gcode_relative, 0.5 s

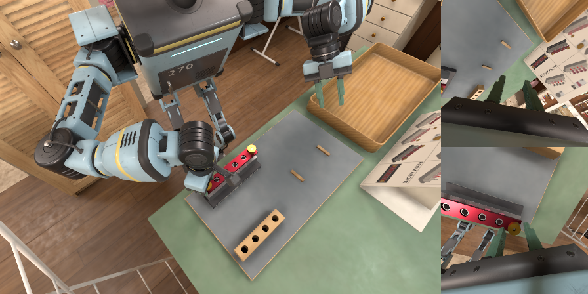R 519 -150 118, 0 0 -100, 70 -71 0, 38. L 504 254 218, 58 1 -81, 60 67 44, 38. Base. Camera 761 -201 702, -48 20 -85, 46 89 -5

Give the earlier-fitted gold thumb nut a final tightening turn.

T1 G91 G1 X-12.1 Y47.3 Z26.0 A0.0 B-0.1 C16.0 S44.2
